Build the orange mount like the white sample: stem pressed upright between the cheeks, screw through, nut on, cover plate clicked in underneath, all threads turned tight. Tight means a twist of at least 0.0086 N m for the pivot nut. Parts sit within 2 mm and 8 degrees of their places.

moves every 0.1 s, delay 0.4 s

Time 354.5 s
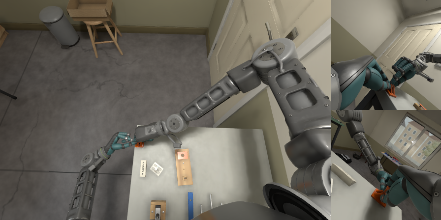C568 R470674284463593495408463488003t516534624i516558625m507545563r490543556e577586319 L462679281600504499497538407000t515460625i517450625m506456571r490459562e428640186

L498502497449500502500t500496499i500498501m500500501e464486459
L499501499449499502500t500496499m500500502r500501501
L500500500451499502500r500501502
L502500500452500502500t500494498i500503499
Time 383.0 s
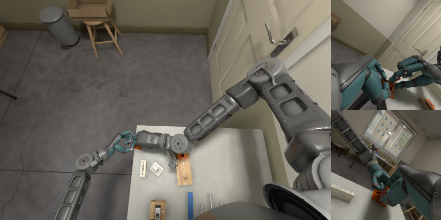C568 R470674281456589511414455522005t515532625i515562625m506544574r490540566e579599314 L464680280596527497497501400002t517465606i519441608m507457574r490460566e415634176

Rm500500497r500500497
R499501500m500500497r500501497
Rm500500497r500501497
Rm500500497
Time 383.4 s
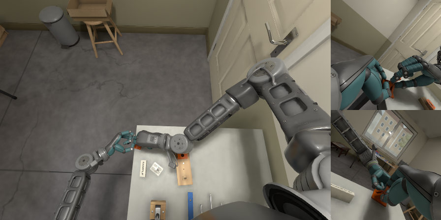C568 R470674281456589511414455522001t515536624i516559625m507544570r490540562e579599314 L464680280596527497497501400002t518465606i519441608m507457574r490460566e415634176

Rm500500497r500501498
Rt502513495m500501498
Rm500501498r500502499
hold
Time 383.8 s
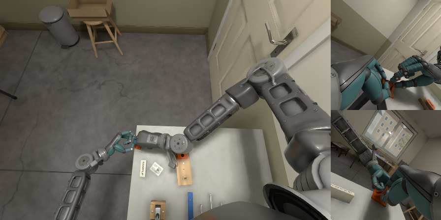C568 R470674281456589511414455522001t515536624i516559625m507544566r490541558e579599314 L464680280596527497497501400002t518465606i519441608m507457574r490460566e415634176

Rt502513496
hold
hold
hold
hold
Lt500499500
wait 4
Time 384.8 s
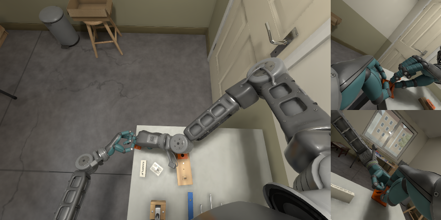C568 R470674281456589511414455522002t515536624i516559625m507545562r490543556e579599314 L464680280596527497497501400002t518465606i519441608m507457574r490460566e415634176

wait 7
Lt499500500
hold
hold
hold
hold
Lt500500501
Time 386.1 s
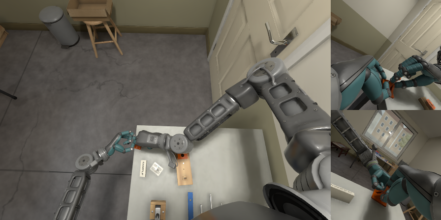C568 R470674282456589511414455522001t515536624i516559625m507545562r490543556e579599314 L464680280596527497497501400001t517465606i519441608m507457574r490460566e415634176

hold
Lt501500500
hold
hold
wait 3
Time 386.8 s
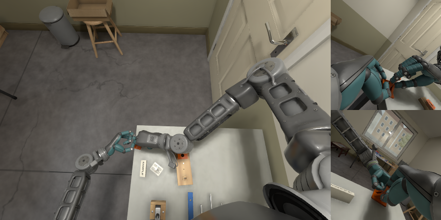C568 R470674281456589511414455522001t515536624i516559625m507545562r490543556e579599314 L464680280596527497497501400002t517465607i519441608m507457574r490460566e415634176

Lt500500499
hold
Rt502512496
hold
hold
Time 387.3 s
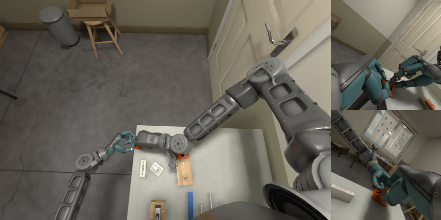C568 R470674281456589511414455522001t515536624i516559625m507545562r490543556e579599314 L464680280596527497497501400002t518465606i519441608m507457574r490460566e415634176

Lt500499500
hold
hold
Lt499499500
hold
Ri502487495
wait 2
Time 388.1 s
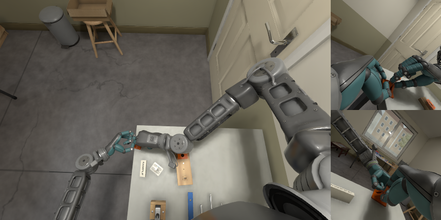C568 R470674282456589511414455522001t516536624i516559625m507545562r490543556e579599314 L464680280596527497497501400002t518465606i519441608m507457574r490460566e415634176

hold
hold
Lt500499499
hold
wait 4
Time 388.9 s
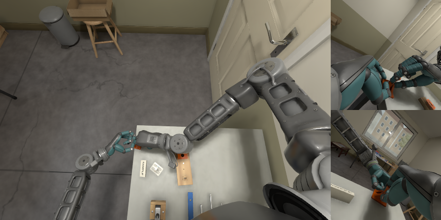C568 R470674282456589511414455522001t516536624i516559625m507545562r490543556e579599314 L464680280596527497497501400001t517465606i519441608m507457574r490460566e415634176

Rt503512496
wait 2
R500501501499497498500 Lt501499500
R500501502499495497500t502512496
R499502503499494496500
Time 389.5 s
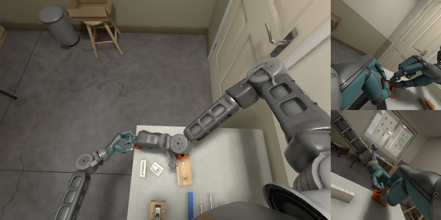C568 R470674282456589511414455522001t516536624i516559625m507545562r490543556e579599314 L464680280596527497497501400001t517465605i519441608m507457574r490460566e415634176

R500502503499493496500
R500502503499493496500 Lt500500501
R501502504499493495500
R500502503499493495500 Lt499501501
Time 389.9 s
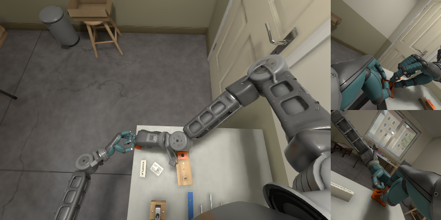C568 R470674282458591508411458519001t517536624i516559625m507545562r490543556e579597315 L464680280596527497497501400001t518465605i519441608m507457574r490460566e415634176

R500502503499494496500
R500503502
R501504501500499499500t499511496
R501505500
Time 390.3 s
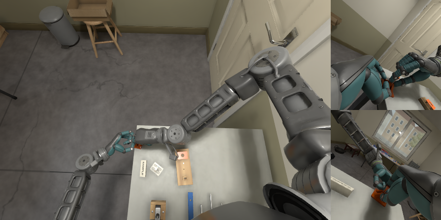C568 R470674283464593502407464510001t517536623i516560625m507545562r490543556e577592317 L464680280596527497497501400001t518465606i519441608m507457574r490460566e415634176

hold
hold
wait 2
R501505500500500501500 L501500500495505504500t501499499i500501499
R501506500500500502500 L501500500490509508500t500496498i500504498m500500499r500500498
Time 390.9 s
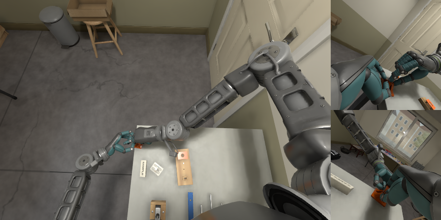C568 R470674283466594500406466506001t517536623i516560625m507545562r490543556e575589319 L464680280596527497497501400001t517465606i519441608m507457574r490460566e415634176

R501506500501500503500 L500500501487506509500t500499500i500501500m500499500r500500499
R501505500501500503500 L500500499486500509500t500497499i500503499m500500499r500500498
R501505500t498511497 L501500498487497508500t501495498i501505498m500500497r500500497
R500505500500500501500 L501500499489496507500t501494497i501506497
L500500500493497504500t501495498m500500497r500500497
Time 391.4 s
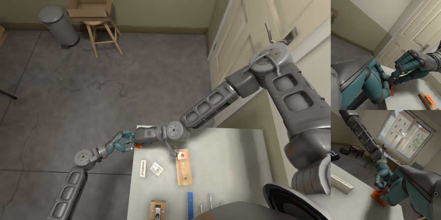C568 R470674283463593500407463506001t517536623i516560625m507545562r490543556e577590318 L464680280594533487490491401000t518463605i519443606m507457573r490460565e411631179

L501500499496499501500t500502502i499497502m500500502r500500504
Lt500503502i499496503
Li499495504
Lm499500502
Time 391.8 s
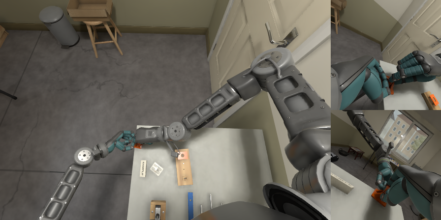C568 R470674283461592501408461506001t517537623i516560625m507545562r490543556e579592317 L464680280590541485496472404000t517461605i519446606m507457570r490460562e403625181

Lt500502501
L502500499t500496500i500505500
L502500499502501500500
L502500499503501499500t500496500i501506499
L502501499502501499500t500500499i500502498
